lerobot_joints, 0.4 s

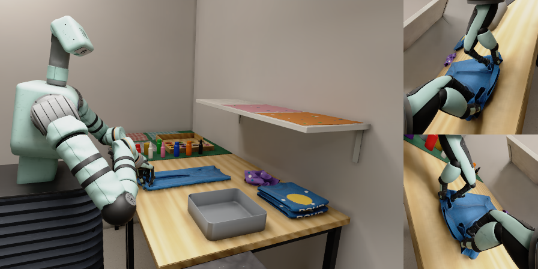R joints 35 35 -55 136 44 -107 86, 362 -47 801, 6 3 -100, 90 43 6, 1, tips 13 29 106, 18 42 105, 3 43 106. L joints 40 40 -61 138 44 -106 94, 358 55 801, 6 -3 -100, -91 41 -7, 1, tips 14 -30 105, 18 -44 106, 6 -43 105. Torso joints 200. Base. Camera 158 -1068 1242, 39 90 -22, 92 -39 4
{"right_j1.pos": 35.3, "right_j2.pos": 35.1, "right_j3.pos": -55.5, "right_j4.pos": 136.0, "right_j5.pos": 43.5, "right_j6.pos": -107.1, "right_j7.pos": 86.5, "right_grip.pos": 1, "right_thumb_x.pos": 12.7, "right_thumb_y.pos": 28.8, "right_thumb_z.pos": 105.6, "right_index_x.pos": 17.7, "right_index_y.pos": 41.5, "right_index_z.pos": 105.3, "right_middle_x.pos": 2.6, "right_middle_y.pos": 42.9, "right_middle_z.pos": 106.1, "left_j1.pos": 40.1, "left_j2.pos": 39.8, "left_j3.pos": -61.0, "left_j4.pos": 137.6, "left_j5.pos": 43.8, "left_j6.pos": -106.0, "left_j7.pos": 93.7, "left_grip.pos": 1, "left_thumb_x.pos": 13.6, "left_thumb_y.pos": -29.7, "left_thumb_z.pos": 104.7, "left_index_x.pos": 18.1, "left_index_y.pos": -43.7, "left_index_z.pos": 105.9, "left_middle_x.pos": 6.4, "left_middle_y.pos": -42.9, "left_middle_z.pos": 105.0, "t1.pos": 200.1, "forward.pos": 0.0, "left.pos": 0.0, "turn_left.pos": 0.0}

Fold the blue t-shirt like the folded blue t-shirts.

{"right_j1.pos": 41.1, "right_j2.pos": 34.3, "right_j3.pos": -48.8, "right_j4.pos": 134.6, "right_j5.pos": 55.9, "right_j6.pos": -112.9, "right_j7.pos": 86.8, "right_grip.pos": 0, "right_thumb_x.pos": 17.3, "right_thumb_y.pos": 65.8, "right_thumb_z.pos": 84.9, "right_index_x.pos": 14.8, "right_index_y.pos": 19.1, "right_index_z.pos": 92.7, "right_middle_x.pos": 4.8, "right_middle_y.pos": 28.4, "right_middle_z.pos": 97.7, "left_j1.pos": 46.2, "left_j2.pos": 40.2, "left_j3.pos": -54.3, "left_j4.pos": 136.1, "left_j5.pos": 57.1, "left_j6.pos": -109.7, "left_j7.pos": 93.3, "left_grip.pos": 0, "left_thumb_x.pos": 16.9, "left_thumb_y.pos": -63.1, "left_thumb_z.pos": 86.8, "left_index_x.pos": 15.0, "left_index_y.pos": -20.2, "left_index_z.pos": 93.0, "left_middle_x.pos": 4.3, "left_middle_y.pos": -32.8, "left_middle_z.pos": 99.2, "t1.pos": 200.5, "forward.pos": 0.1, "left.pos": 0.0, "turn_left.pos": 0.0}
